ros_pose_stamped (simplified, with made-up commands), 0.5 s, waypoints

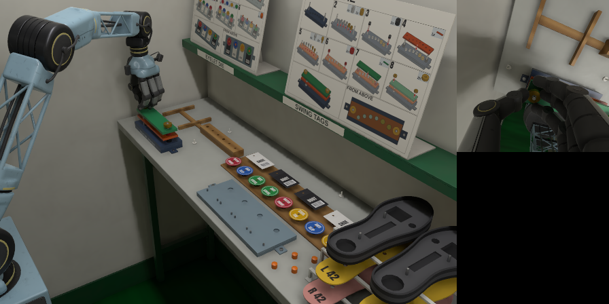R 709 398 98, 2 0 -100, 24 -97 0, 19, tips 0 -19 175, 30 8 174, 0 23 178, -30 8 174. Base. Camera 68 -1015 783, 50 70 -51, 81 -58 -1
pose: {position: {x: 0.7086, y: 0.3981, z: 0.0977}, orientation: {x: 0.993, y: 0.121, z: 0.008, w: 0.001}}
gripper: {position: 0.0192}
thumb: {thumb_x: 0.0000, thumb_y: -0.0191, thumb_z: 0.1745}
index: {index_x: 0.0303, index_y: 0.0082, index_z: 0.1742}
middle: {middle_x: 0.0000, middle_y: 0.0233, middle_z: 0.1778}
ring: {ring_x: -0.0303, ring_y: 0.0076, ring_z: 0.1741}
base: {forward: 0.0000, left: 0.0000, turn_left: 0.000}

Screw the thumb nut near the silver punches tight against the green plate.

pose: {position: {x: 0.7051, y: 0.3955, z: 0.0913}, orientation: {x: 1.000, y: -0.027, z: 0.002, w: 0.001}}
gripper: {position: 0.0050}
thumb: {thumb_x: 0.0000, thumb_y: 0.0005, thumb_z: 0.1656}
index: {index_x: 0.0303, index_y: 0.0082, index_z: 0.1739}
middle: {middle_x: 0.0000, middle_y: 0.0063, middle_z: 0.1728}
ring: {ring_x: -0.0303, ring_y: 0.0082, ring_z: 0.1740}
base: {forward: -0.0002, left: 0.0001, turn_left: 0.000}
